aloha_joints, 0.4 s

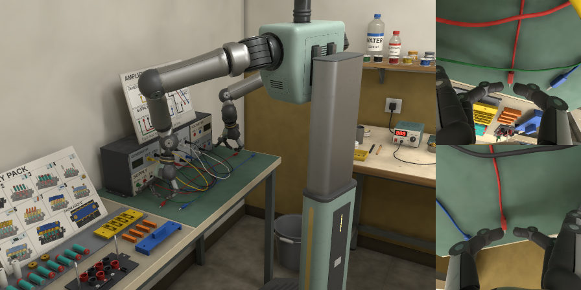R joints 63 10 -97 65 -74 -33 136, 538 -105 30, 12 -23 -97, 98 17 8, 14, tips 0 -17 129, 23 99 132, 0 15 130, -23 102 129. L joints 71 62 -119 99 -57 -26 157, 364 460 30, -5 26 -96, -87 -49 -9, 14, tips 0 17 129, 23 -103 129, 0 -15 131, -23 -103 129. Torso joints 930. Base. Camera -891 1245 815, 70 -61 -36, -66 -75 -3
[1.235, 1.088, -2.078, 1.722, -0.989, -0.452, 2.738, 0.11, 0.000, 0.017, 0.129, 0.023, -0.103, 0.129, 0.000, -0.015, 0.131, -0.023, -0.103, 0.129, 1.093, 0.183, -1.688, 1.128, -1.298, -0.575, 2.366, 0.11, 0.000, -0.017, 0.129, 0.023, 0.099, 0.132, 0.000, 0.015, 0.130, -0.023, 0.102, 0.129, 0.930, 0.000, 0.000, 0.000]

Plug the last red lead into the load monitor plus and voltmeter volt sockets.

[1.209, 1.068, -2.077, 1.693, -0.964, -0.452, 2.729, 0.12, 0.000, 0.016, 0.129, 0.023, -0.103, 0.129, 0.000, -0.015, 0.130, -0.023, -0.102, 0.130, 1.075, 0.183, -1.697, 1.116, -1.272, -0.581, 2.350, 0.11, 0.000, -0.016, 0.129, 0.023, 0.102, 0.129, 0.000, 0.015, 0.130, -0.023, 0.102, 0.130, 0.930, 0.000, 0.000, 0.000]
